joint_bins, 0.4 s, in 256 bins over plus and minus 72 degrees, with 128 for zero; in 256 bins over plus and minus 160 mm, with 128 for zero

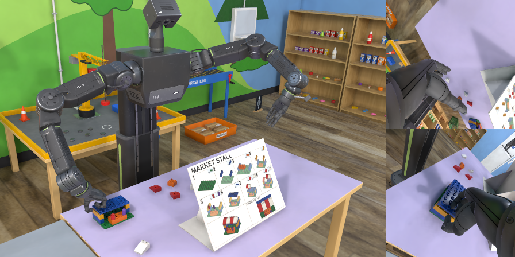R joints -17 81 -25 84 127 -59 -119, 271 -459 52, -3 -2 -100, 1 100 -2, 10, tips 15 23 90, 15 54 90, 5 37 62, -9 34 55, -18 33 50. L joints 122 50 -146 79 141 -81 120, 496 311 300, 2 -80 -60, 53 -50 69, 81, tips 13 10 103, 18 -89 104, 3 -90 105, -11 -90 102, -24 -88 86. Torso joints 773. Base. Camera 1355 -1003 865, -67 64 -37, 68 73 3

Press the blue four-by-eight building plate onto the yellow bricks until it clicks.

124 133 129 131 133 131 127 41 128 128 128 127 129 129 128 128 128 128 128 128 128 128 128 129 129 128 129 128 128 128 255 128 128 128 128 128 128 128 128 128 128 128 128 128 128 128 128 128 128 128
